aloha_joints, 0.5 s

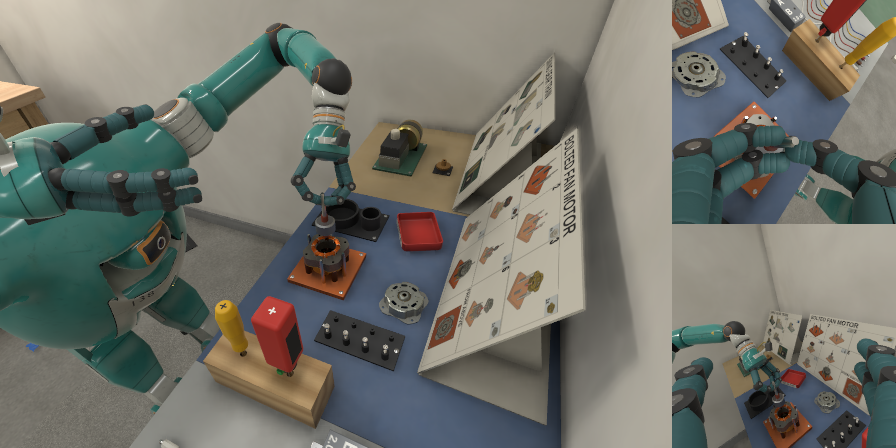R joints 91 77 -1 142 83 -55 144, 386 -55 1213, 53 84 -9, 83 -54 -16, 126, tips 0 -75 146, 12 74 147, -12 74 147. L joints 133 103 -92 124 -48 56 -96, 442 180 972, 13 -63 -77, -75 -57 34, 0, tips 0 10 129, 12 -7 131, -12 -2 129. Torso joints 349. Base. Camera 697 -286 1387, -33 68 -66, 92 39 -6
[2.324, 1.801, -1.603, 2.157, -0.837, 0.974, -1.682, 0.00, 0.000, 0.010, 0.129, 0.012, -0.007, 0.131, -0.012, -0.002, 0.129, 1.585, 1.351, -0.017, 2.482, 1.456, -0.954, 2.519, 1.00, 0.000, -0.075, 0.146, 0.012, 0.074, 0.147, -0.012, 0.074, 0.147, 0.349, 0.000, 0.000, 0.000]

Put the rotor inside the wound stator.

[2.314, 1.791, -1.590, 2.172, -0.845, 0.959, -1.662, 0.00, 0.000, 0.006, 0.127, 0.012, 0.000, 0.127, -0.012, -0.002, 0.129, 1.584, 1.351, -0.016, 2.483, 1.457, -0.954, 2.518, 1.00, 0.000, -0.075, 0.146, 0.012, 0.074, 0.147, -0.012, 0.074, 0.147, 0.349, 0.000, 0.000, 0.000]
